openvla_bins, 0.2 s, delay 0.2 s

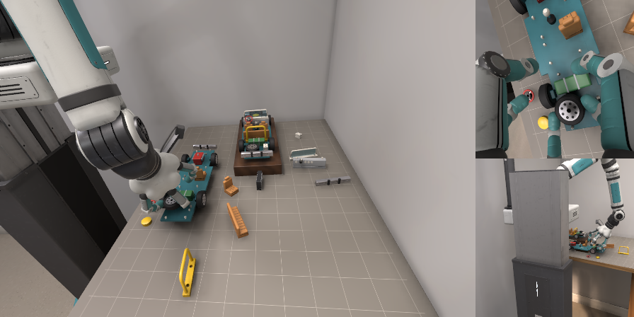R -162 69 536, 3 38 93, 15 91 -38, 72, tips 0 -44 146, 42 -13 146, 26 35 146, -27 36 146, -42 -14 146. Base. Camera 406, -11 -83 -55

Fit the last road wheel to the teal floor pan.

129 131 128 128 128 128 92 128 128 128 128 128 128 128 128 128 129 128 128 128 128 128 128 128 128
